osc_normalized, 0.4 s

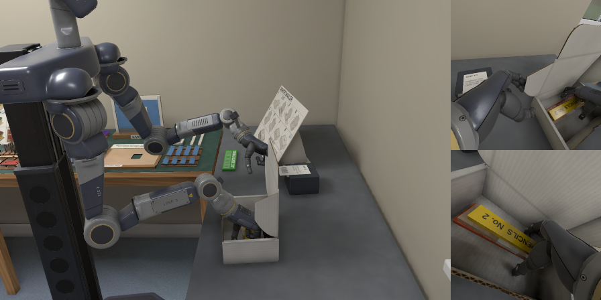R 495 -160 16, 2 0 -100, 100 -7 2, 86, tips 15 -6 125, 23 95 126, 6 95 125, -10 40 60, -21 40 54. L 560 59 143, -15 -69 -71, -98 21 0, 47, tips 15 -16 124, 24 -78 125, 6 -78 125, -10 -40 66, -21 -39 60. Base. Camera 370 -1127 749, 6 91 -40, 100 -9 -5

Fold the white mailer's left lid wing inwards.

[0.000, 0.000, 0.000, 0.000, 0.000, 0.000, -0.80, 0.006, -0.028, -0.001, 0.001, 0.016, -0.006, 0.000, 0.022, 0.001, 0.001, 0.008, 0.016, -0.007, 0.000, 0.002, -0.275, -0.136, 0.011, -0.001, -0.004, 0.298, 0.02, 0.000, 0.000, 0.000, 0.000, 0.000, 0.000, 0.000, 0.000, 0.000, 0.000, 0.000, 0.000, 0.000, 0.000, 0.000, 0.000, 0.000, 0.000]
